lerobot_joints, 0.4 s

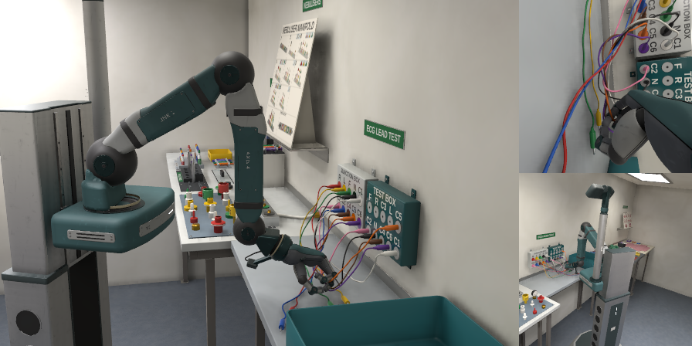R joints -10 48 132 -59 -48, 554 68 29, 55 -36 -76, 68 72 15, 0, tips 18 38 106, 19 53 108, 7 43 75. Torso joints 673. Base. Camera 652 -1091 575, -21 95 -22, 98 22 0
{"j1.pos": -9.5, "j2.pos": 48.4, "j3.pos": 131.7, "j4.pos": -59.3, "j5.pos": -48.0, "grip.pos": 0, "thumb_x.pos": 17.9, "thumb_y.pos": 37.9, "thumb_z.pos": 106.2, "index_x.pos": 19.2, "index_y.pos": 53.5, "index_z.pos": 108.1, "middle_x.pos": 6.6, "middle_y.pos": 43.2, "middle_z.pos": 74.7, "t1.pos": 672.8, "forward.pos": 0.0, "left.pos": 0.0, "turn_left.pos": 0.0}

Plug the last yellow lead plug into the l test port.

{"j1.pos": -10.0, "j2.pos": 34.4, "j3.pos": 135.6, "j4.pos": -43.6, "j5.pos": -61.5, "grip.pos": 0, "thumb_x.pos": 17.8, "thumb_y.pos": 43.9, "thumb_z.pos": 106.5, "index_x.pos": 19.7, "index_y.pos": 48.5, "index_z.pos": 107.1, "middle_x.pos": 6.6, "middle_y.pos": 43.1, "middle_z.pos": 74.8, "t1.pos": 672.8, "forward.pos": 0.0, "left.pos": 0.0, "turn_left.pos": 0.0}
